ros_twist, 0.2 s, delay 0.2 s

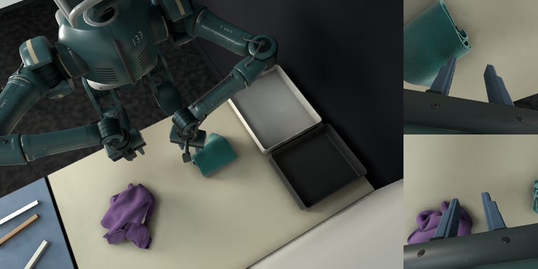R 341 -101 889, 0 10 -99, 1 99 10, 33. L 392 74 844, 1 0 -100, -66 -75 0, 43. Base. Camera 747 -44 1807, -36 17 -92, 47 88 -2

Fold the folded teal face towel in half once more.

right_twist: {linear: {x: 0.000, y: 0.000, z: 0.000}, angular: {x: 0.00, y: 0.00, z: 0.00}}
right_gripper: {position: 0.033}
left_twist: {linear: {x: 0.015, y: 0.008, z: 0.008}, angular: {x: 0.00, y: 0.00, z: -0.58}}
left_gripper: {position: 0.046}
cmd_vel: {linear: {x: 0.000, y: 0.000}, angular: {z: 0.00}}
